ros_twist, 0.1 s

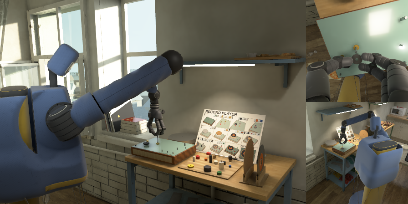R 671 120 132, 0 0 -100, 21 -98 0, 17, tips 0 -22 159, 15 20 160, -15 15 160. Base. Camera -71 -1486 623, 41 90 -15, 91 -42 -3

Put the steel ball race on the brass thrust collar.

twist: {linear: {x: 0.016, y: 0.009, z: -0.001}, angular: {x: 0.00, y: 0.00, z: 0.00}}
gripper: {position: 0.002}
thumb: {thumb_x: 0.000, thumb_y: 0.000, thumb_z: 0.000}
index: {index_x: 0.000, index_y: 0.000, index_z: 0.000}
middle: {middle_x: 0.000, middle_y: 0.000, middle_z: 0.000}
cmd_vel: {linear: {x: 0.000, y: 0.000}, angular: {z: 0.00}}
